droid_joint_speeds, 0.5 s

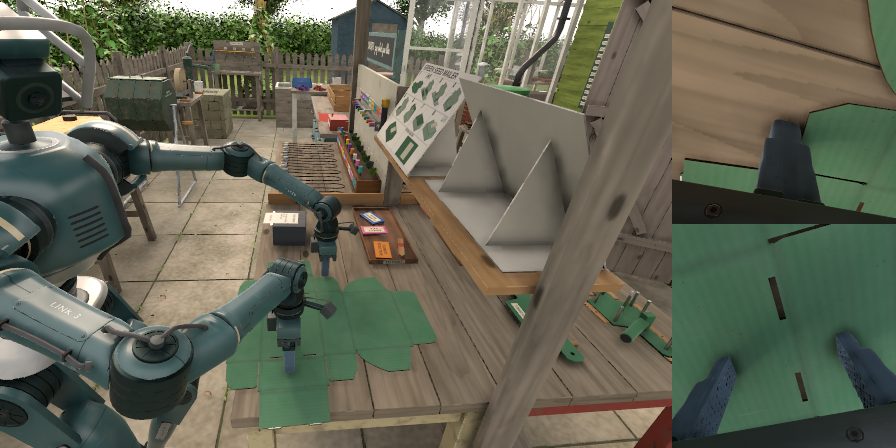R joints 75 27 -91 87 -104 81 -119, 484 -100 15, 0 0 -100, 1 -100 0, 80. L joints 83 24 -105 58 -85 72 -145, 585 195 12, 0 -1 -100, 3 -100 1, 0. Torso joints 423. Base. Camera 498 -664 648, 11 87 -48, 99 -10 5

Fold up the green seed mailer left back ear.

[0.00, 0.00, 0.00, 0.00, 0.00, 0.00, 0.00, 0.27, 0.07, -0.01, 0.02, 0.06, 0.01, 0.07, 0.06, 1.00, 0.000, 0.000, 0.000, 0.000]
